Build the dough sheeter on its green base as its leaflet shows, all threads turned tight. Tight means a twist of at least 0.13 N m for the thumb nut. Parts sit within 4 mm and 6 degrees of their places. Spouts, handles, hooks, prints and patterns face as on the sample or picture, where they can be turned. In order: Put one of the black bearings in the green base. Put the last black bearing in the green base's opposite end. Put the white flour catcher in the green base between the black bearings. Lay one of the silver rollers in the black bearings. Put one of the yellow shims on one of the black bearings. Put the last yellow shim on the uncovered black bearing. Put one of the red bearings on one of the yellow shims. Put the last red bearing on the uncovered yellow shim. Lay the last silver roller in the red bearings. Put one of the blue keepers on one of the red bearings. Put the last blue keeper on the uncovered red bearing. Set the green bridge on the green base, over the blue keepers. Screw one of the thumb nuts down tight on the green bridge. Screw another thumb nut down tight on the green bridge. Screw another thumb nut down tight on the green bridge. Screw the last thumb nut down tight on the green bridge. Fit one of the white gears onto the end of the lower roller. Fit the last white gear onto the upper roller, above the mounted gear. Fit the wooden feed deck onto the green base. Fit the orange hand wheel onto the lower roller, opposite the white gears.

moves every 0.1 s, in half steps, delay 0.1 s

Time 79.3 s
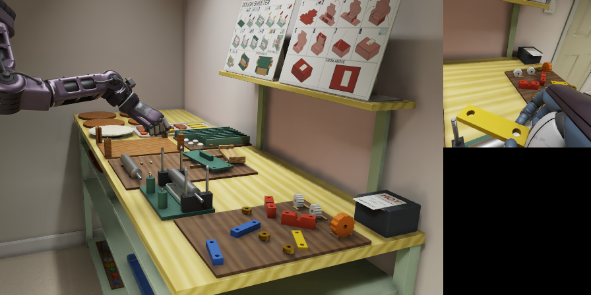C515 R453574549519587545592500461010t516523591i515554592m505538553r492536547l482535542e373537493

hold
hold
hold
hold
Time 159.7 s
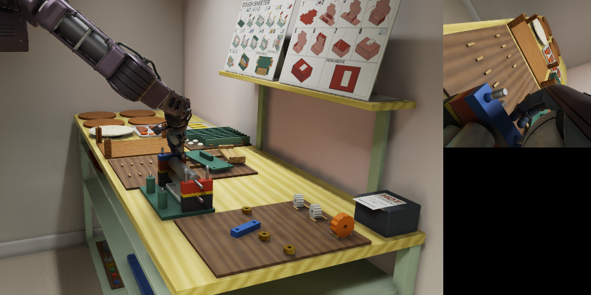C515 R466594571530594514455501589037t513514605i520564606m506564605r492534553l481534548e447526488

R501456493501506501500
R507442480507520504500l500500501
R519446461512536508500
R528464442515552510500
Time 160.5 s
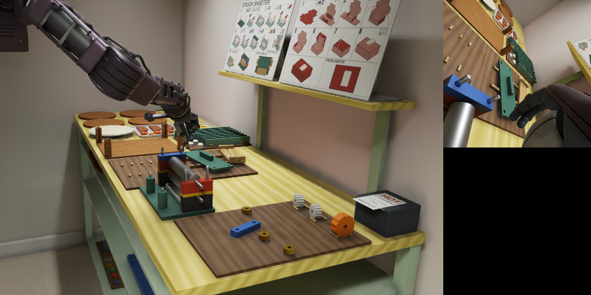C515 R475580554527595515507483598037t513514605i520564606m506564605r492534555l481533549e444523466

R534492431518566513500
R535494430518566513500
R535496430518564513500
R534500428518566513500
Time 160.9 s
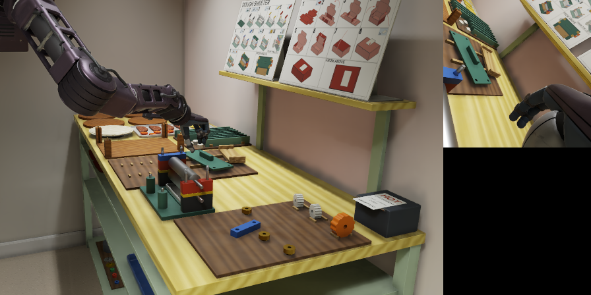C515 R482578539524596516553473581037t513514605i520564606m506564605r492534555l481533549e432529455

R534502428519566512500
R534502428519566512500
R534504428519566514500
R534508431519566514500
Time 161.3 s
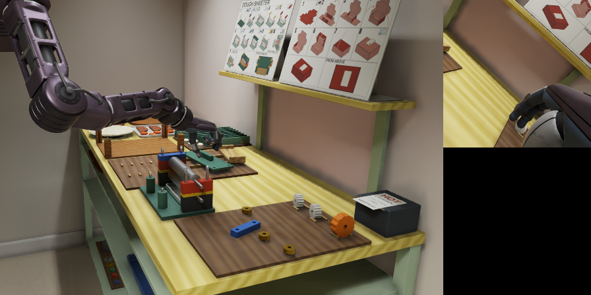C515 R490578523523595518585471543037t513514605i520564606m506564605r492534555l481534549e418537453

R534518431518566513500
R533532433518564513500
R534550434519564514500
R533568436518562513500
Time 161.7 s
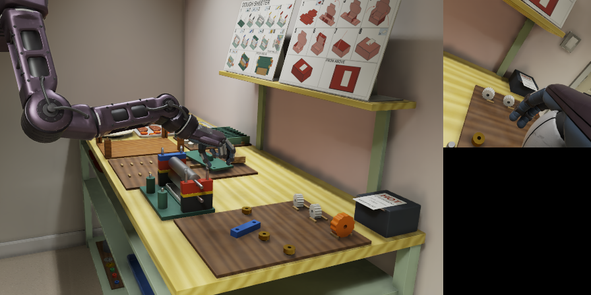C515 R498582508523595521597477495037t513514605i520564606m506564605r492534555l481534549e409545460

R531580437516562515500
R530584439516562515500
R528582444518558513500
R525576450516552512500
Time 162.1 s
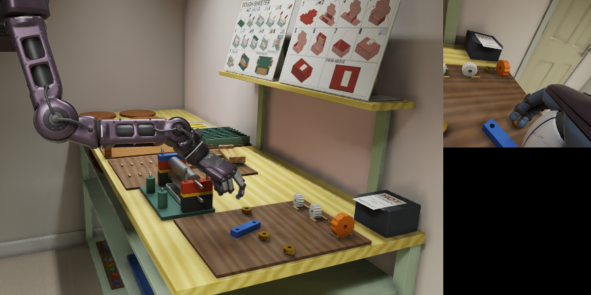C515 R505598493524594523586490450037t513514605i520564606m506564605r492534555l481534549e409550474

R520560465513542509500
R513540479507530507500
R505522491504516504500
R500508500
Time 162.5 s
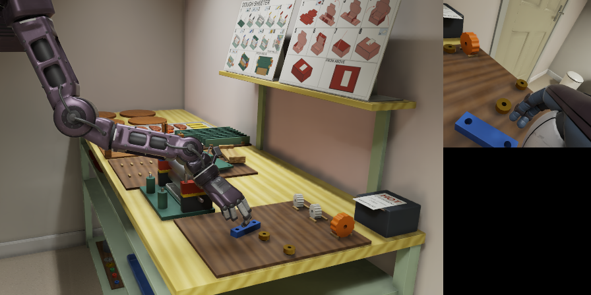C515 R509609485525594524570499429037t513514605i520564606m506564605r492534555l481534549e416549483

hold
hold
hold
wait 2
R500498503
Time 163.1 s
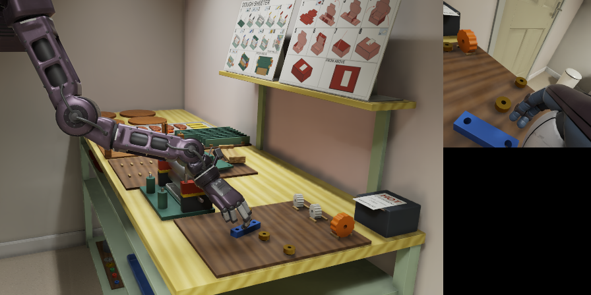C515 R509610485525594524569500428037t513514605i520564606m506564605r492534555l481534549e417549484

hold
hold
hold
R499512501
R497526503
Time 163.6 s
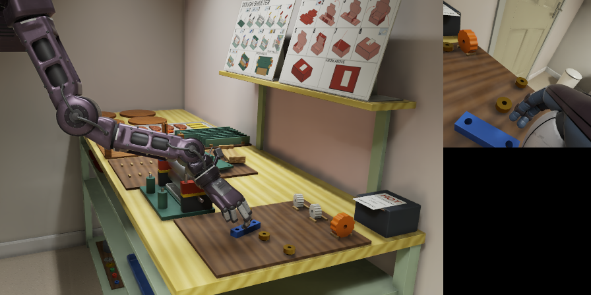C515 R510610485525594524569500428037t513514605i520564606m506564605r492534555l481534549e417548484

R497532503
R499528501
R499516501
R497504500
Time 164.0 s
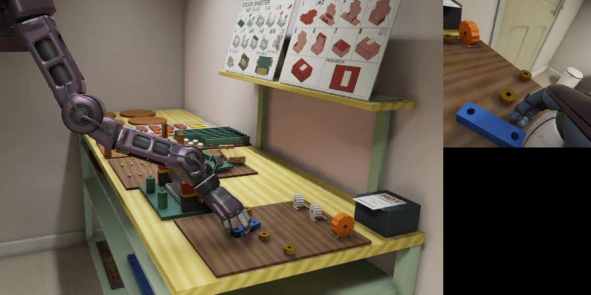C515 R510616485525594524569500428037t513514605i520564606m506564605r492534555l481534549e420547486

hold
R497500500499500501500
hold
Rm499500500
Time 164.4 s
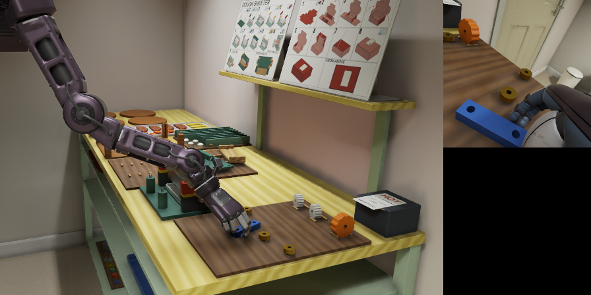C515 R509617485525594524569500428037t513514605i520564606m506564605r492534555l481534549e421547486

R499500501t500506500i500494500m499495500l501499501
hold
Rt500506500i500494500m500495500
Rt500505500i500494500m500495500
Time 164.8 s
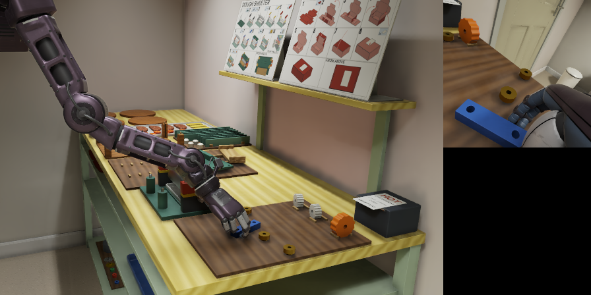C515 R509617485524594523569500428028t513519605i520559606m505561605r492534555l482533550e421547486

Rt500505500i500494500m500495500
Rt500505500i500494500m500495500
Rt500500499i500498499m500495500
Rm500495500
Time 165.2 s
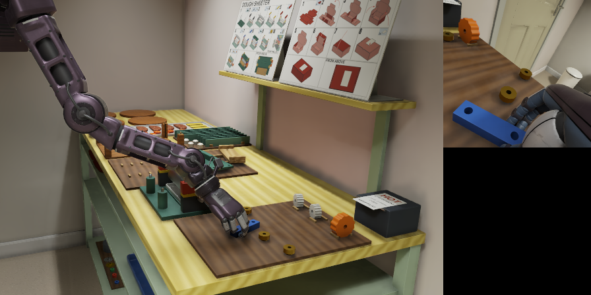C515 R509617485524594524569500428020t513522605i521555606m505556605r492534555l482533550e421547486

Rt500506499i499495499m500499500
Rt501514497i499493499m500498499r500500499l500500498
Rt501520495i499491498m499495498r500500497
Rt502520494i498490497m499494497l501500498
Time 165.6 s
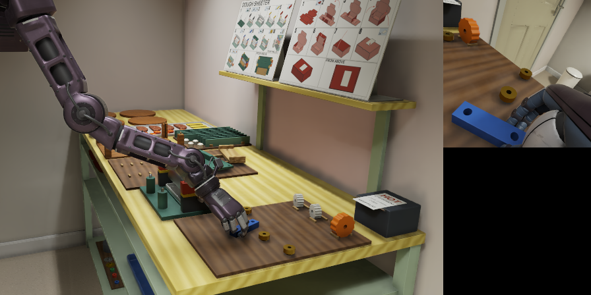C515 R509617485524594524569500428018t513523605i520553606m506555605r492534555l482533549e421547486

R499498501l501501498
R500484500m500493497r500500498
R499464501t503518494r500500498l500500498
R492438506499502499500t502515495i499490497m500494498r500500498l500500498
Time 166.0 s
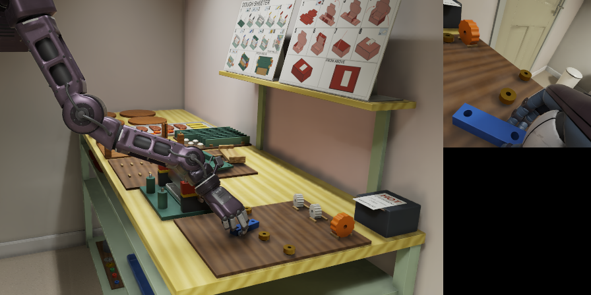C515 R510615485524594524569500428018t512524605i520554606m505555605r492534552l483533547e420547486

R484416512500504500500t502513497i499492498m500496499r500500498e464514484
R477402520500506500500t502514496i499491497m500495498r500500498l500500498e462514488
R473398524500508500500t502516496m500494498r500501498e469512499
R472398529500508500500t503517495i499490497r500501498l500501498e476508509
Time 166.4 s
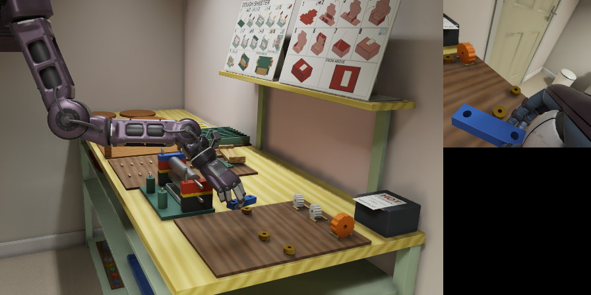C515 R506597488525594522567500426018t512524605i520553606m506555605r492534549l482533545e413550484

R475402526500508500500t503518494m499493497
R480426520i498490497r500501499
R488452513500504500500l500501499
R493476507
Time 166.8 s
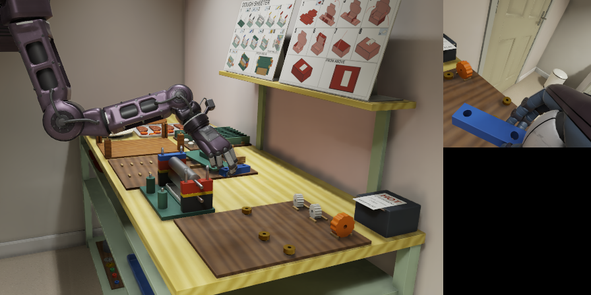C515 R501579492526594521563500423018t513524605i520554606m505555605r492535548l482534543e409552486

hold
R497498503
hold
B500501500
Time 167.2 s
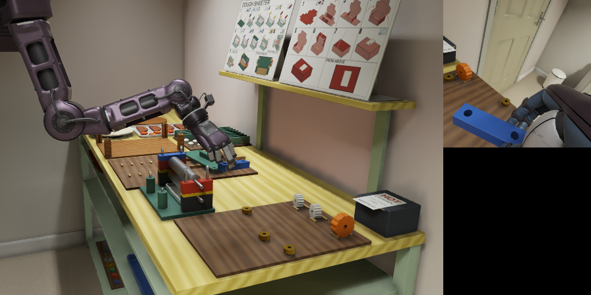C515 R501577493526594521563500422018t513524605i520554606m505554605r492536547l482535542e409552487

B504505500
B510512500
B517521500
B523530500
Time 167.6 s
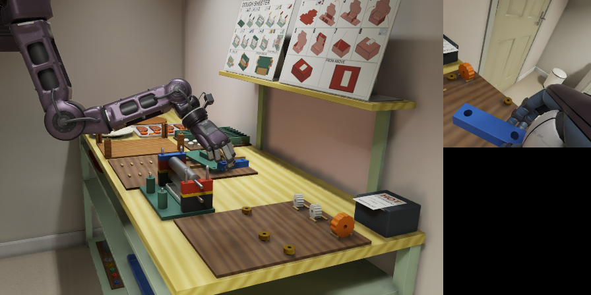C515 R501577496526594522563500422018t513524605i520554606m505554605r492536547l482535542e409552490

B529538500
Rt502513497i499491498m500496499r499501499 B533544500
B537548500
R501500499i499491497 B540552500
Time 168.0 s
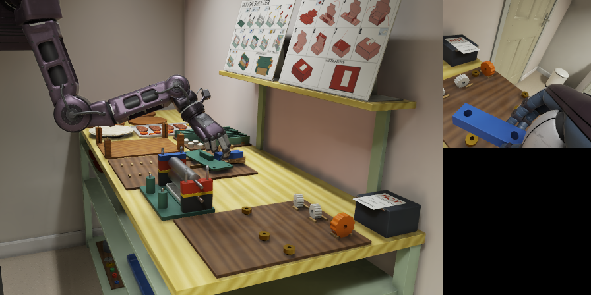C515 R498577518526594521563500422018t513524605i520554606m505555605r491536547l482535542e406552509

Rm500495498 B541554500
B540553500
B540552500
B538548500
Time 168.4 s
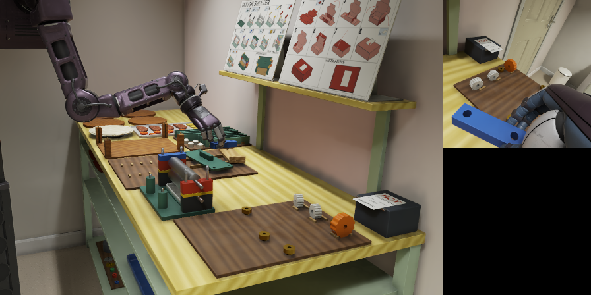C515 R495577547526594521563500422018t513523605i520553606m505554605r491536547l482535542e403552537

B535545500
B529538500
B523531500
B518523500
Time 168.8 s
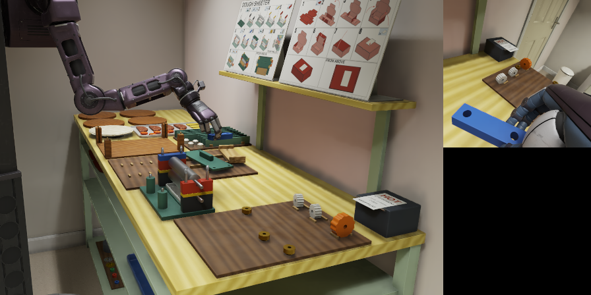C515 R492578570526594521563500422018t512523605i520553606m505554605r491536547l482535542e400552561

B512515500
hold
hold
hold
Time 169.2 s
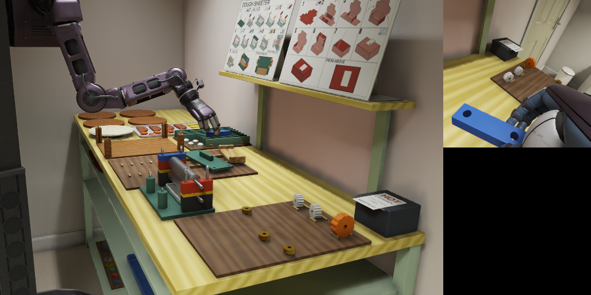C515 R491577576526594521563500422018t512523605i520553606m505554605r491536547l482535542e399552570

hold
hold
hold
hold
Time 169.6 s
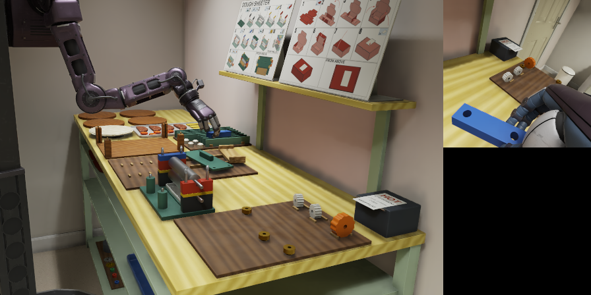C515 R491577575526594521563500422018t513523605i520553606m505554605r491536547l482535542e399552570

hold
hold
hold
hold
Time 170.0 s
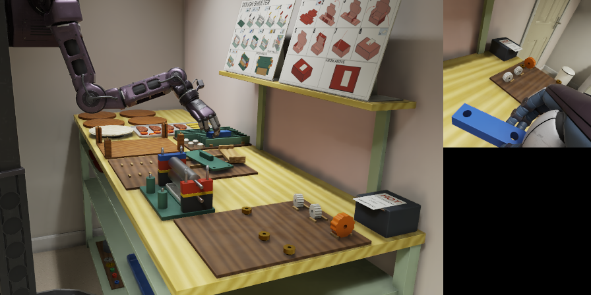C515 R491578575526594521563500422018t513523605i520553606m505554605r491536547l482535542e399552570

R494498489500502500500
R490498469500504500500
R482498442500506500500
R475496419500510500500
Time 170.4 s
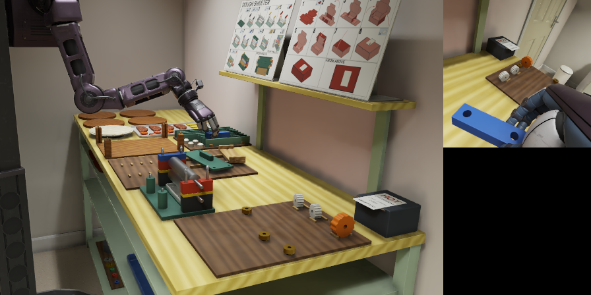C515 R490577571527594521561500421018t513523605i520553606m505554605r491536547l482535542e398552568

R471496405500512500500
R471496400499512499500
R472500398499512499500e474494448
R471504400500514500500e476492449
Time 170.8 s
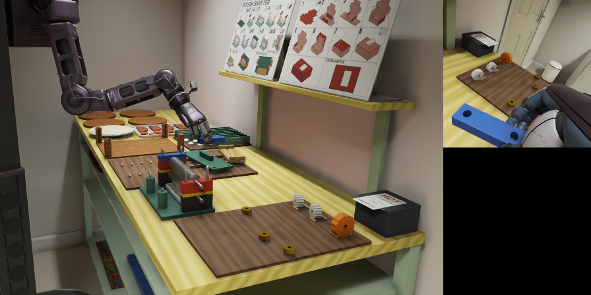C515 R485577551528594518554500416018t513523605i520553606m505554605r491536547l482535542e393552559

R471510403500514500500e476492455
R471514403499514499500
R474514405499512499500
R473514412500510500500
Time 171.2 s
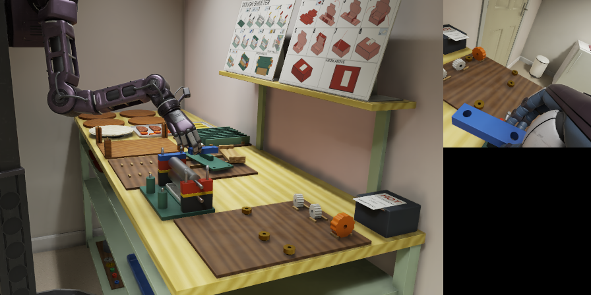C515 R479580529530594516546500411018t512523605i520553606m505554605r491536547l482535542e388550550

R480510435500508500500
R488506460500506500500
R495502482
hold
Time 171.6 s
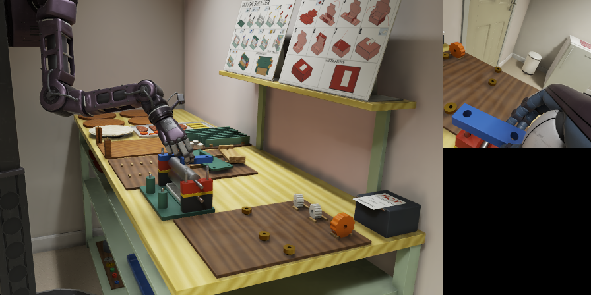C515 R476582516531594515541500409018t512523605i520553606m505554605r491536547l482535542e385549544

hold
hold
R500500503499502499500
R499504501501504496500
R499508501504504496500
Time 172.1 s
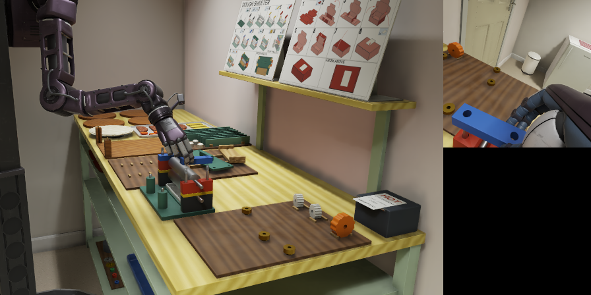C515 R476582516531594514541500409018t512523605i520553606m505554605r491536547l482535542e385549544

R499510501505506494500
R500510500t503514496i499492498
R500510500
R499508501
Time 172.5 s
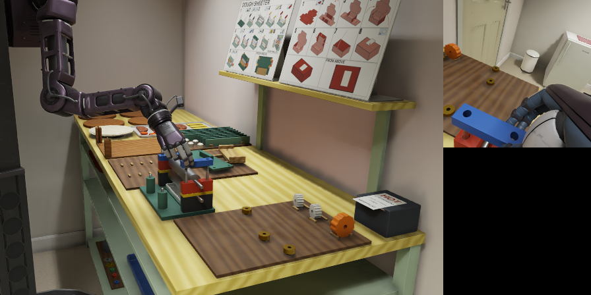C515 R476584516535592516538501407018t513523605i520553606m505554605r491536547l482535542e384549546

R500508503
R500504503
hold
hold
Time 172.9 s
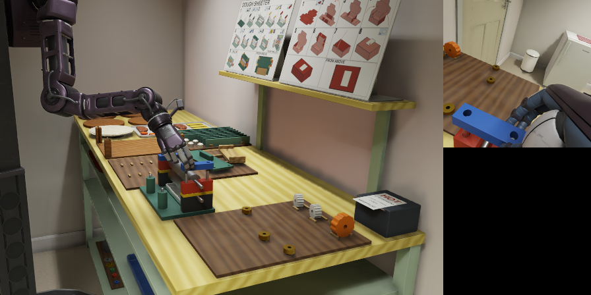C515 R476586516535592516538501407018t513523605i521554606m505554605r491536547l482535542e384550546

R497514503500500497500
R497528503
R497534503500498494500
R499532501
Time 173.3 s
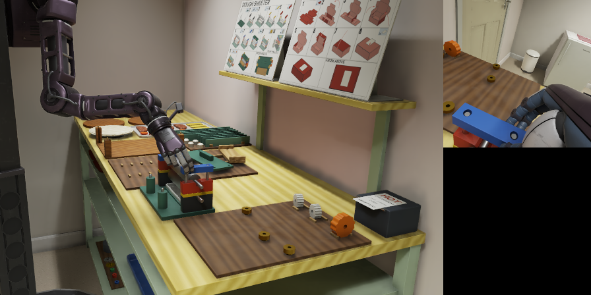C515 R476589516536592516538501407018t513523605i521554606m505554605r491536547l482535542e384550547

R499526501
R499516501
R499506504
R499500504
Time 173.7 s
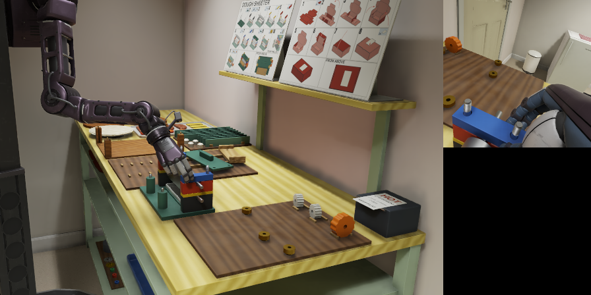C515 R476594516538591516539500408018t513523605i521554606m505554605r491536547l482535542e384550548

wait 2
Rt501507499i499496499m500498500
Rt500501500i500500501m500499500
Rt500498500i500502500m500502500
Rt500496500i500504500m500504500
Rt500495500i500508499m500507500r500500501l500500501
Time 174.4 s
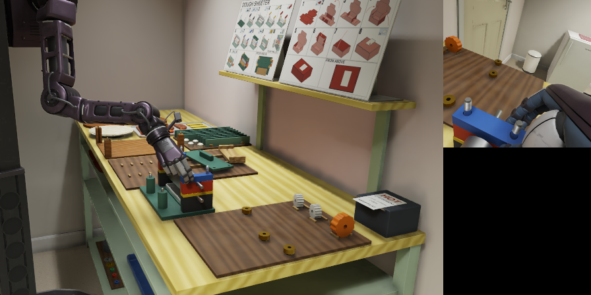C515 R476594516538591516539500408021t513522605i521556607m506556605r491536547l482535542e384551549

Rt500496499i499506499m500505500r501497503l500499503
Rt499499499i499502499m500501500r500499504l501498505
Rr500498504l500499503
R499490501r500499505
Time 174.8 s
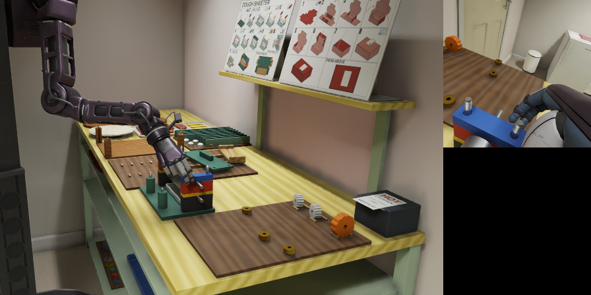C515 R476595516538591516539500408030t513518604i520561605m506561605r491535550l482533546e384551549

R499476501i500499500l501499502
R501456511497496500500r500501503l501499503e493494483
R503436530496488502500r500500502
R505434555495476503500r500500501
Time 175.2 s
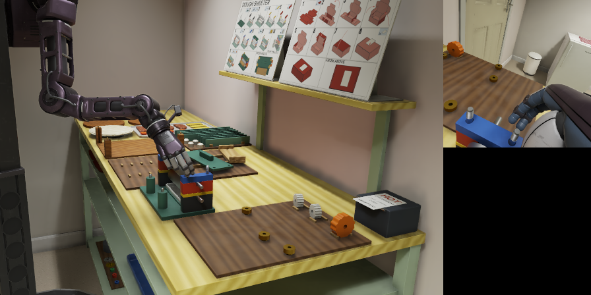C515 R476588517538591515541499409029t513518604i520560605m506560605r492534555l482533549e383550547

R508450585492464503500l500500501
R509464604489456504500
R511470611489452504500
R511472611489452504500
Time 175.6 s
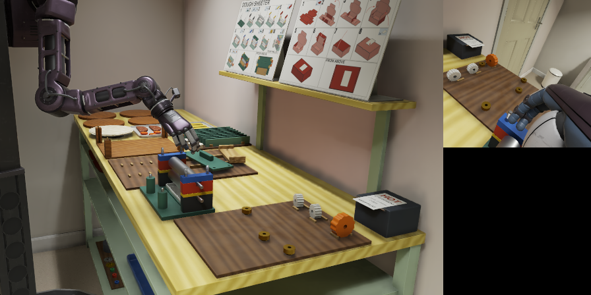C515 R477578535531593518563494423029t513518604i520560605m506560605r492534555l482533550e381549545

R511478608489452504500
R513484610489452504500e525492490
R511492614488452505500e534492492
R511496614488452505500
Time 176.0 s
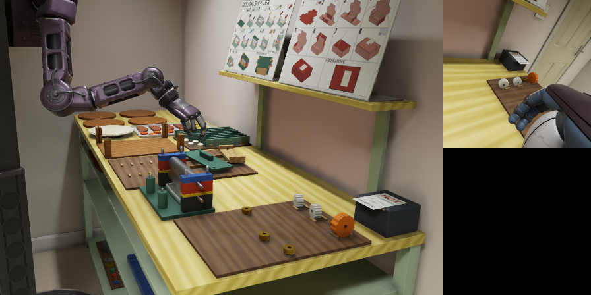C515 R479574558521596519586491450029t513518604i520560605m506560605r492534555l482533550e384549544

R511496614489450504500
R510498613489450504500
R510502613489452504500
R511512611488454505500
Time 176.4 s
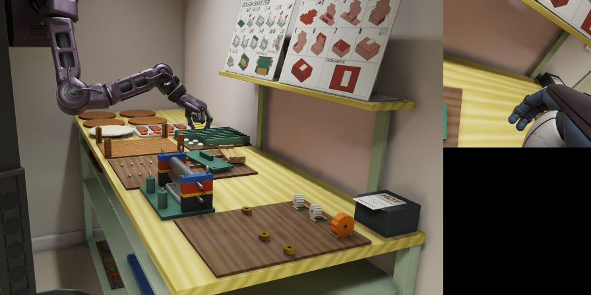C515 R481574582512598515598490484029t513518604i520560605m506560605r492534555l482533550e393547545

R511528608489454504500
R509548601489456504500
R509562593490460502500
R507570586492464503500
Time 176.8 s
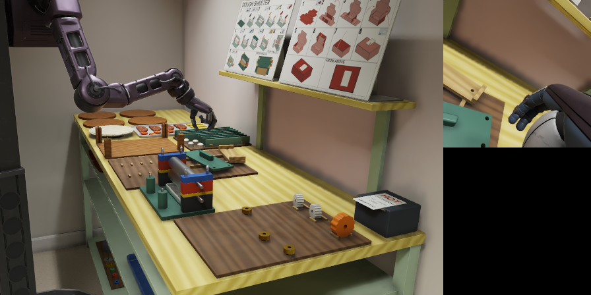C515 R483581604505599509598493517029t513518604i520560605m506560605r492534555l482533550e404546552

R507572586492464503500
R507572583493466502500
R506570580493468502500
R504558565493472502500
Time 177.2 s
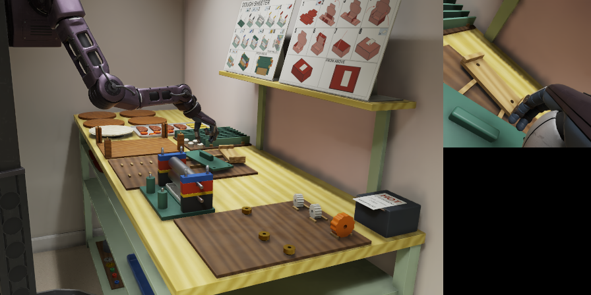C515 R485597621501600503591497542029t513518604i520560605m506560605r492534555l482533550e412546564

R503538545496480502500
R502520525499490501500
R499508510500496500500
R497500503
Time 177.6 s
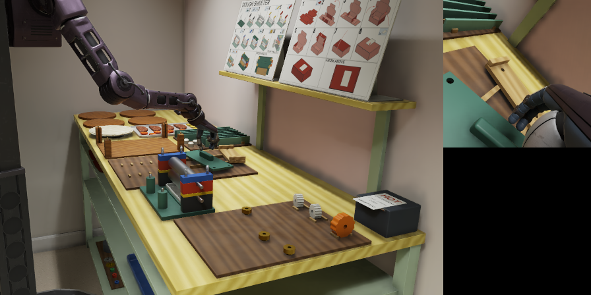C515 R486604629499600500585500553029t513518604i520560605m506560605r492534555l482533550e417544573

hold
hold
hold
R497508500
R497516500
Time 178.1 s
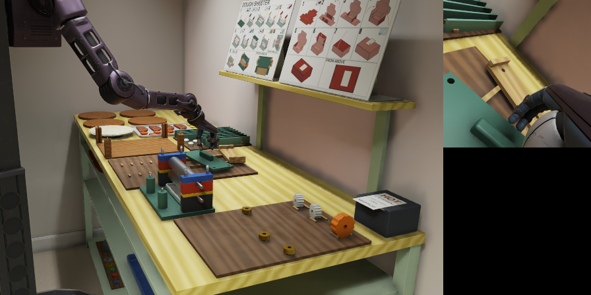C515 R485604630500600500584500554029t513518604i520560605m506560605r492534555l482533550e417544574

R497524500
R497528500
R497528500
R497520500
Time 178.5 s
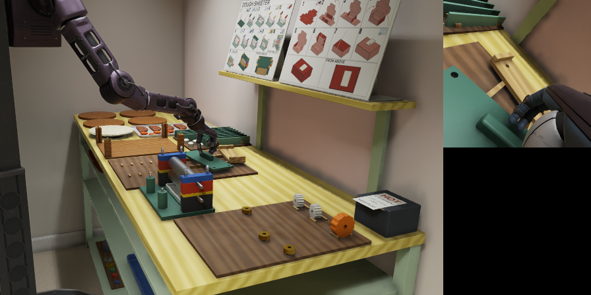C515 R485609630500600500585500553029t513518604i520560605m506560605r492534555l482533550e417544576

R497510500
hold
hold
hold
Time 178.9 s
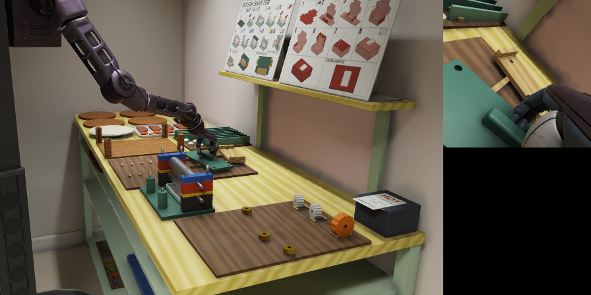C515 R485612629500600500584500553029t513518604i520560605m506560605r492534555l482533550e417544577

hold
hold
R499498499
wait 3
Rt500504500i500495500m500495500
hold
